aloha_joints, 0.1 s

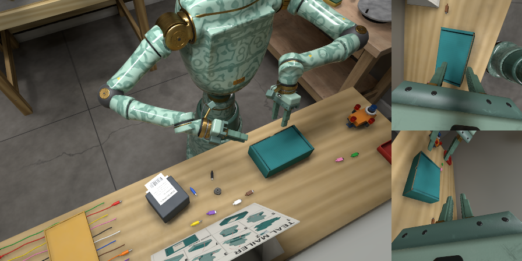R joints 9 65 -24 127 96 -22 -103, 431 -179 219, 58 78 -25, 35 5 94, 18. L joints 84 22 -89 117 91 -99 32, 413 2 181, 32 -20 -93, -94 3 -33, 45. Torso joints 419. Base. Camera 791 -535 1027, -48 24 -84, 47 88 -2
[1.463, 0.388, -1.546, 2.044, 1.588, -1.721, 0.561, 0.41, 0.156, 1.134, -0.421, 2.219, 1.682, -0.385, -1.791, 0.16, 0.419, 0.000, 0.000, 0.000]

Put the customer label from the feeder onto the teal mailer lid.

[1.457, 0.410, -1.534, 2.031, 1.609, -1.707, 0.522, 0.41, 0.124, 1.162, -0.394, 2.220, 1.730, -0.375, -1.835, 0.16, 0.419, 0.000, 0.000, 0.000]
